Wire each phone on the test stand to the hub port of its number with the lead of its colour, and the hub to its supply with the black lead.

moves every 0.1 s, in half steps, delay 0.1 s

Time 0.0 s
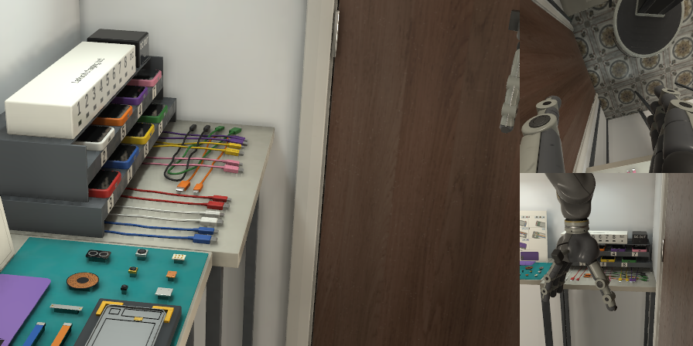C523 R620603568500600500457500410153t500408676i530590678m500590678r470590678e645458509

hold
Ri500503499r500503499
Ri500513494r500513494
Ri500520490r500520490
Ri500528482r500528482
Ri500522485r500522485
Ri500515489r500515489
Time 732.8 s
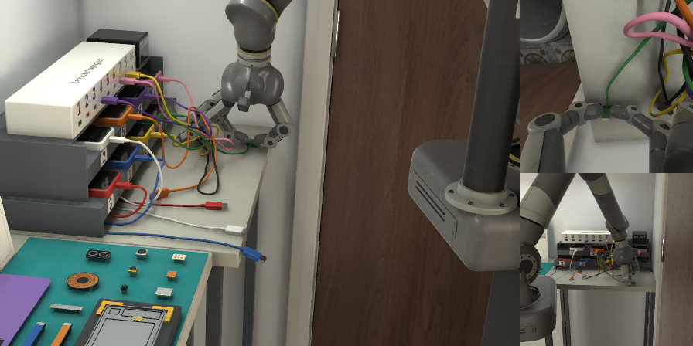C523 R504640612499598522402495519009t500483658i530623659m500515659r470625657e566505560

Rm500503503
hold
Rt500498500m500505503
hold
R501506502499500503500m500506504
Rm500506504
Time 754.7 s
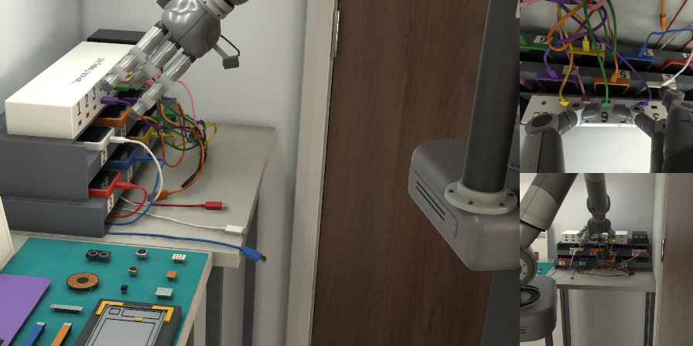C523 R456600577434575499498497400018t500479658i530604672m500520661r470612667e586498564

R522474493502510473500i500516489r500507495e486476436
R524478497500512474500i500512491r500505496
R527480495497518473500i500511491r500505496
R551486484486540474500r500507494
R578492474473568472500
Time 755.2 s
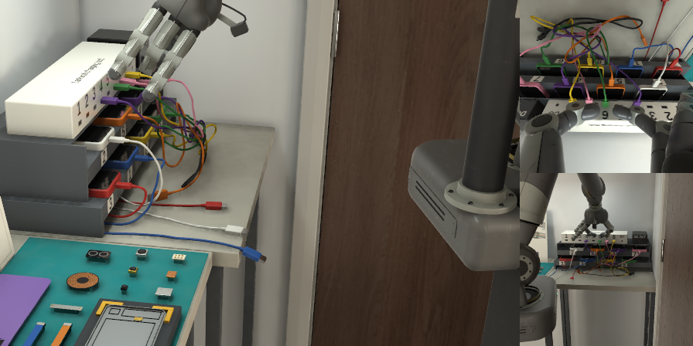C523 R465595575455589506478495402018t500478658i530622660m500520660r470620661e584492549

R594498469466584476500i500504496
R590502467465590482500r500502498
R581508463467592485500
R572512460472592485500i500503497
R562516459475590487500r500502498
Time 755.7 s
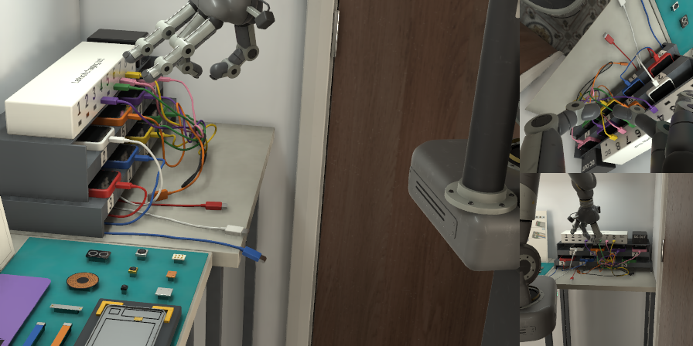C523 R489596565475597506412480456018t500478658i530621660m500520660r470623659e592487536

R554518462480588491500
R543520466484576493500i500503497
R530518472491560496500
R519518478495552496500i500503497
R519518478495550496500i500503497
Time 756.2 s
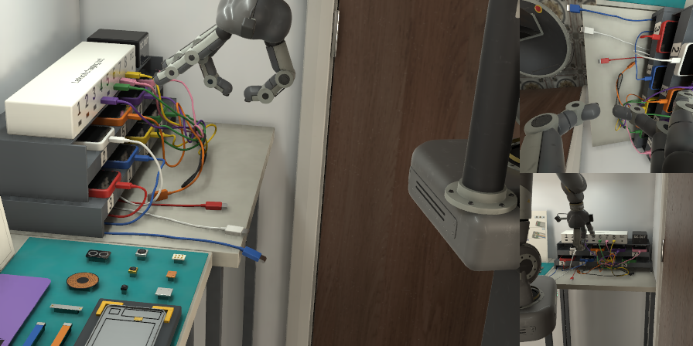C523 R499601557484598508404483524018t500478658i530619662m500520660r470622659e595486531

R516518480498548497500i500503497
R513520483501548497500i500506494
R510522482500550496500
R510522482501550494500
R509528480502556492500
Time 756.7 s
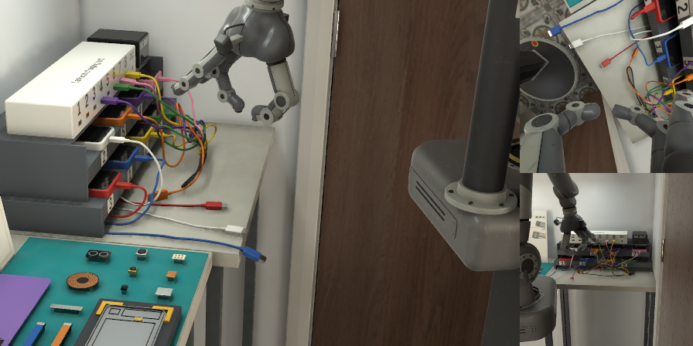C523 R503607552493599513426486566018t500478658i530618662m500520660r470622659e592487531

R507534477502568492500
R504542476501578490500
R493554478499578487500
R481562481496576486500
R474562488495566489500
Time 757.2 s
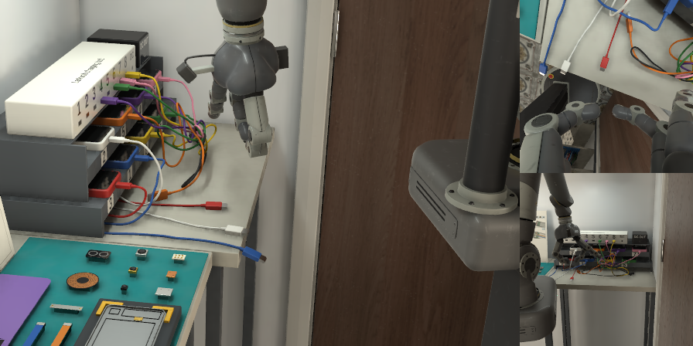C523 R503620546513599510486492599018t500478658i530619662m500520660r470622659e574493537

R474556493496552490500
R480544494496538493500
R483532496495528496500
R492516498496514498500
hold
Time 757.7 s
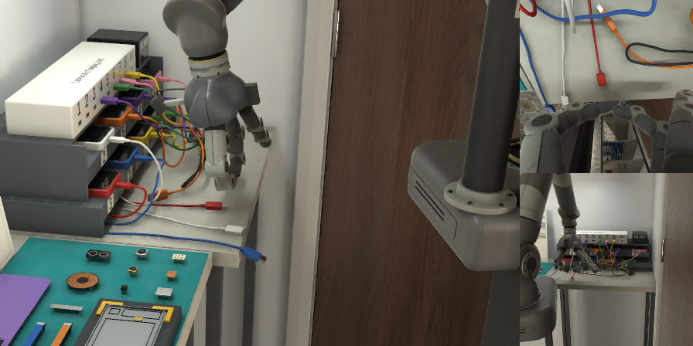C523 R498630544522598501519495598018t500478658i530619662m500520660r470622659e560501541

R500500500501500502500
hold
hold
R500500500
R494506499500496500500
R487516499500490500500
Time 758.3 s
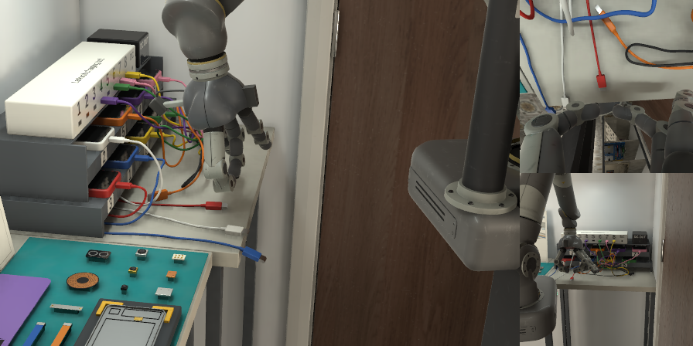C523 R497631544521598501519495598018t500478658i530619662m500520660r470622659e559502541

R480524498500486500500
R478528499500486500500
R479530501501488502500
R481530500
R478522499500498500500
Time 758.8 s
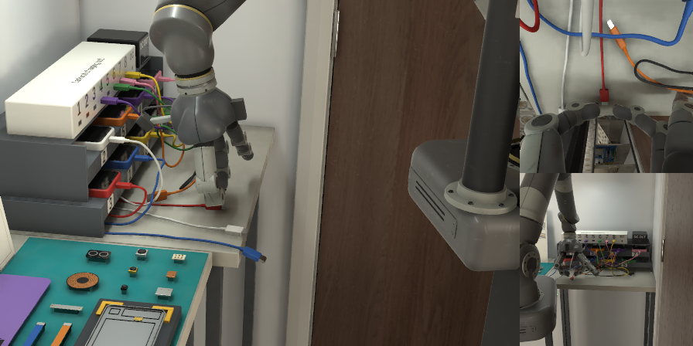C523 R492638544521598504508494600018t500478658i530619662m500520660r470622659e552507542

R477514500500498500500
R481508500
R484502501
R491502501
hold
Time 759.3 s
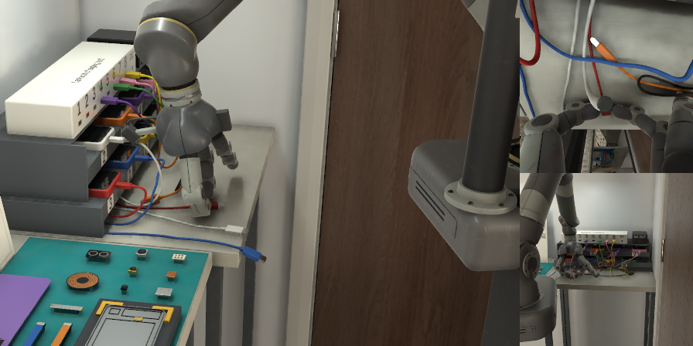C523 R487641544521598504507494600018t500478658i530619662m500520660r470622659e548511543

hold
hold
hold
hold
hold
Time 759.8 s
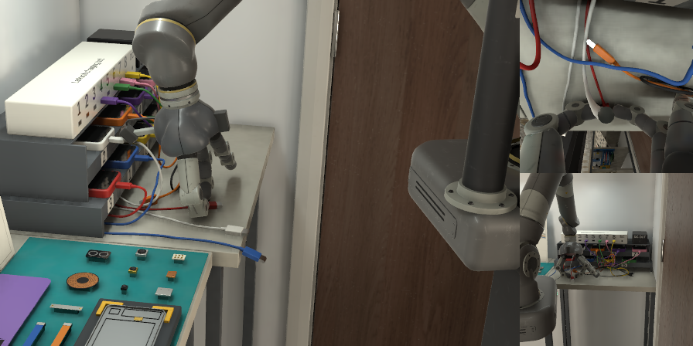C523 R487641544521598504507494600018t500478658i530619662m500520660r470622659e548510543

Rt500505500m500495500r500502498
R500502500t500502499i500505495m500496499
Rt500507497i500502498m500489495r500499501
Rt500501499i500506495m500498499r500503497
Rt500504498i500503497m500494497r500500499
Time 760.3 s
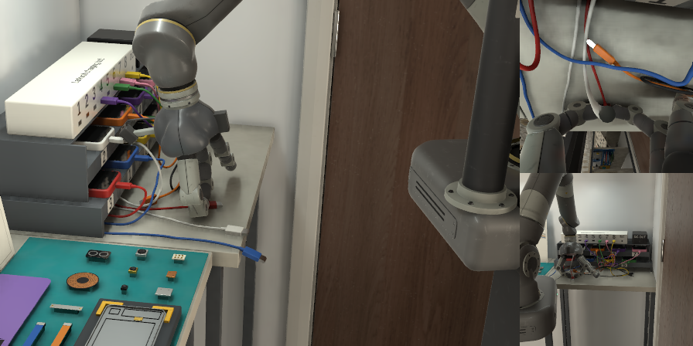C523 R487641544521598504507494600010t500481657i530618663m500515659r470621660e548511543

Rt500507497i500499500m500489495r500497503
Rt500504498i500494504m500492497r500494504
Rt500505498i500492506r500496503
Rt500506497i500492506m500491496r500495504
Ri500492505r500492505
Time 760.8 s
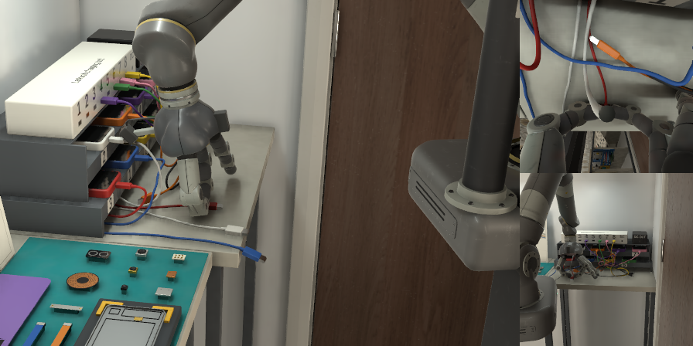C523 R487641544521598504507494600009t500482657i530615664m500514659r470615665e548511543

R504502500i500492505r500492505
R511502498t500505498i500492505m500493497
R519502497i500492505r500492504
R526502496t500504498i500492505m500494497r500492505
R528502496i500492505m500495498r500492504
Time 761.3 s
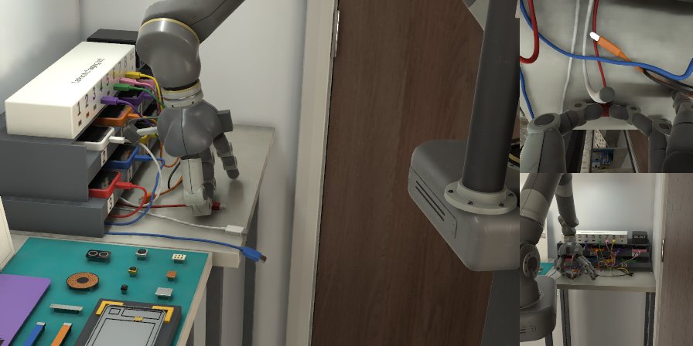C523 R489641544521598505507493600009t500482658i530611667m500514659r470604672e550509542

R525502498t500503499i500492505r500495502
R521502499i500492505m500496499r500499500
Rr500504498
Rt500502499i500495503m500497499r500507497
Ri500498501m500498499r500508496
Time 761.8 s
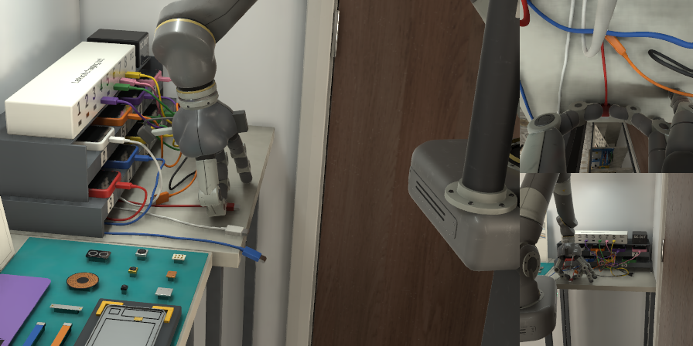C523 R493641544520598506506493600009t500482658i530609669m500514660r470600674e553507542

Rt500501499i500501499r500509495
Ri500504498m500499499r500509494
Rt500501500i500502499r500504497
R501502502499502498500t500501500i500499501m500499500r500497502
R499500503t500499500i500496502m500501500r500494504
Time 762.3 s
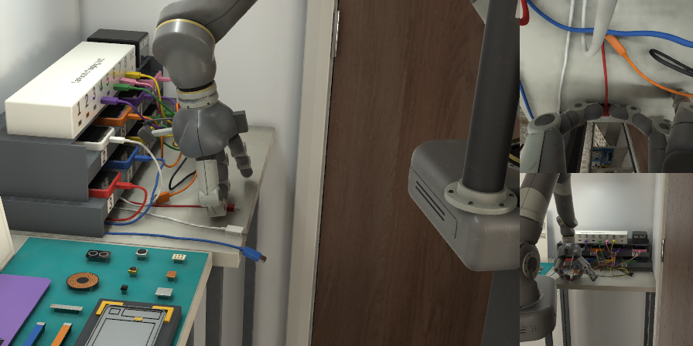C523 R494641544521598505507493600009t500482658i530613666m500514660r470611668e552507542

R498500501500500500500t500497500i500498501m500503500
Rt500496500i500498501m500504500
R493502500t500497500i500498501
R488502500502500499500
Ri500497502
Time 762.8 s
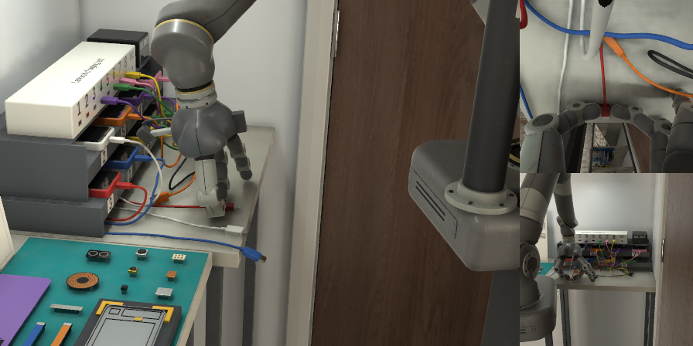C523 R492641544521598506507492599016t500479658i530611667m500518660r470605671e551508541

hold
R500502500
R500502500
hold
Ri500497502
